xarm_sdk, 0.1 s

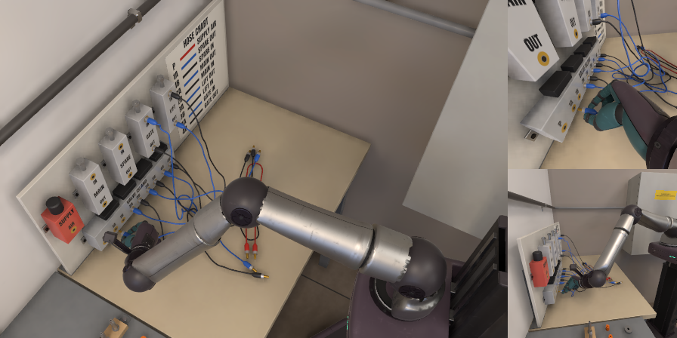R 754 -56 61, 69 -18 -70, -26 -97 0, 2, tips 17 35 125, 16 59 126, 7 45 64, -10 43 56, -22 42 51. Base. Camera 245 507 1280, 16 -57 -80, -96 -27 0
arm.set_servo_cartesian([753.8, -55.6, 61.0, -179.8, -45.4, -14.9])
arm.set_gripper_position(17)
arm.move_thumb(17.0, 35.1, 124.6)
arm.move_index(15.8, 59.3, 125.5)
arm.move_middle(6.6, 44.8, 63.5)
arm.move_ring(-9.8, 43.0, 56.3)
arm.move_little(-22.0, 41.9, 51.3)
base.move(0.0, 0.0, 0.0)

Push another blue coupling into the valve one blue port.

arm.set_servo_cartesian([753.8, -55.7, 61.1, -179.8, -45.4, -14.9])
arm.set_gripper_position(0)
arm.move_thumb(17.9, 43.9, 121.8)
arm.move_index(17.1, 51.1, 123.1)
arm.move_middle(6.6, 44.8, 63.4)
arm.move_ring(-10.0, 42.4, 56.9)
arm.move_little(-21.4, 41.0, 51.6)
base.move(0.1, -0.1, 0.0)
